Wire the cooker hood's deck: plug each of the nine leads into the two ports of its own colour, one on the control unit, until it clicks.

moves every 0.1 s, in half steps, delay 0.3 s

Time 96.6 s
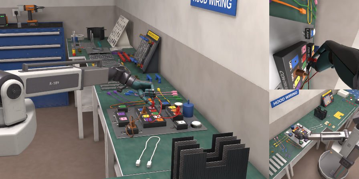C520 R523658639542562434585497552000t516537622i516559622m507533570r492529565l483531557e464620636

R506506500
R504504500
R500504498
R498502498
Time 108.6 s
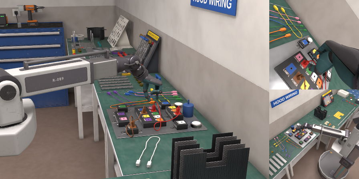C520 R524647638508600495587495549012t515526622i515569623m506537587r492531578l482532570e478598608

R496474402
R498510396
R498542402
R499568422
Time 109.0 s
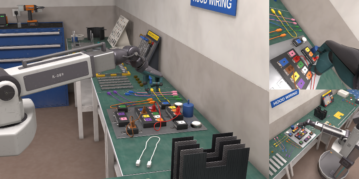C520 R524636623508600495587495549012t515526622i515569623m506537587r492531578l482532570e476590594

R500580444
R501576466
R501564482
R502550492
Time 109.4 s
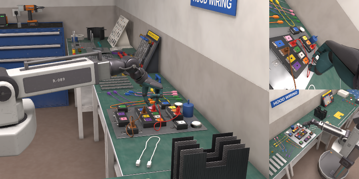C520 R523647607508600495587495549012t515526622i515569623m506537587r492531578l482532570e474596582

R504540498
R516526501
R528514505
R534506507
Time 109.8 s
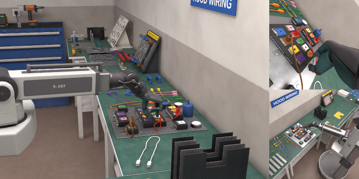C520 R523660604508600495587495549012t515526622i515569623m506537587r492531578l482532570e474608578

R536502507
R536500507
R536500507
R536498505
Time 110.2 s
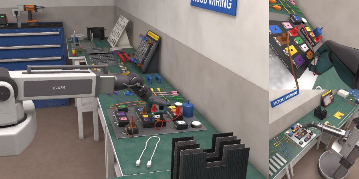C520 R529663605508600495587495549012t515526622i515569623m506537587r492531578l482532570e479611579

R532498505
R518496503
R504492500
R496480496
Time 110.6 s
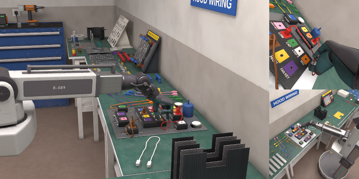C520 R537662607508600495587496549012t515526622i515569623m506537587r492531578l482532570e488611582

R492466496
R490450496
R490446496
R494462496
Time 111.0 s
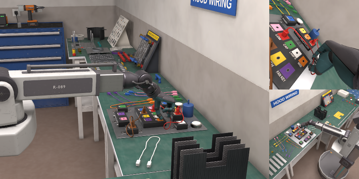C520 R537658607508600495587495549012t515526622i515569623m506537587r492531578l482532570e487607582

hold
hold
hold
hold
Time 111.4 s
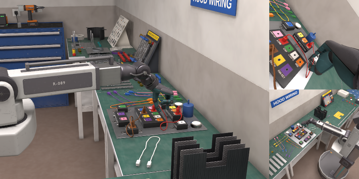C520 R535650606508600495587495549012t515526622i515569623m506537587r492531578l482532570e485601581

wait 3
R502490498
R502476498
R500454498
R502434500
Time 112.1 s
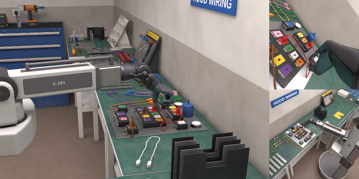C520 R535650606508600495587495549012t515526622i515569623m506537587r492531578l482532570e485600581

R502426500
R502432498
R500458498
hold
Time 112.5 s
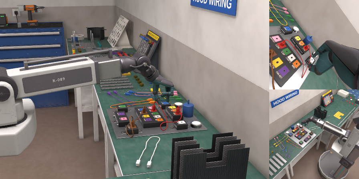C520 R535637607508600495587495549012t515526622i515569623m506537587r492531578l482532570e486590581

R502500498
hold
hold
hold
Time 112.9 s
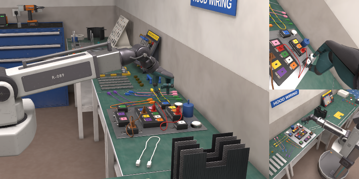C520 R535632606508600495587495549012t515526622i515569623m506537587r492531578l482532570e485586581

R502496498
R502486498e500486502
R502470498e500470502
R502456500e500456502
R502448498e500450502
R502448498e500450500
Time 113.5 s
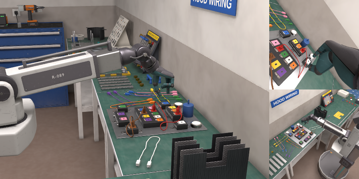C520 R535629606508600495587495549012t515526622i515569623m506537587r492531578l482532570e486582581

R502456498e498456500
R502462498e498462502
R500466498e498466502
R500464498e498462500
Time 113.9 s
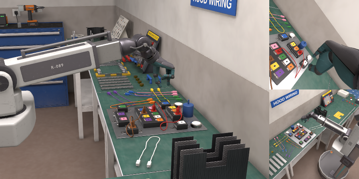C520 R535620606508600495587495549012t515526622i515569623m506537587r492531578l482532570e486574581

R502458498e500458502
R502462498e500460502
R502474498e500472502
hold
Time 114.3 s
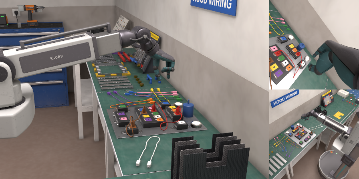C520 R535611606508600495587495549012t515526622i515569623m506537587r492531578l482532570e486564581

hold
R502500498
hold
hold
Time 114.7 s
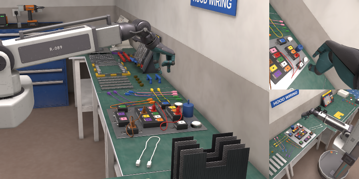C520 R535606606508600495587495549012t515526622i515569623m506537587r492531578l482532570e485560581

B501501500
B505507500
B513517500
R504502504 B522528500
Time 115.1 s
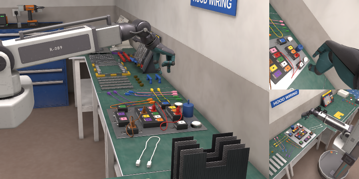C520 R535606606508600495587495549012t515526622i515569623m506537587r492531578l482532570e486560581

B529537501
B534543501
B537547501
B537548500
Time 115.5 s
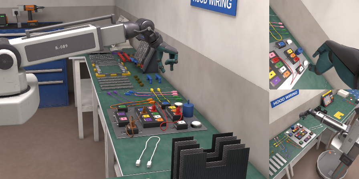C520 R542606618508600495587495549012t515526622i515569623m506537587r492531578l482532570e493560594

B536547500
B532542500
B526534501
R500498494500500500500 B519525501
